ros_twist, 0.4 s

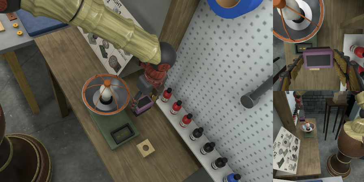R 755 -108 1118, -2 1 -100, 92 38 -1, 77. Base. Camera 514 -492 1896, 25 47 -85, 96 -22 15

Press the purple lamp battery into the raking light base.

twist: {linear: {x: -0.010, y: -0.044, z: -0.157}, angular: {x: 0.01, y: -0.01, z: -0.09}}
gripper: {position: 0.066}
cmd_vel: {linear: {x: 0.000, y: 0.000}, angular: {z: 0.000}}
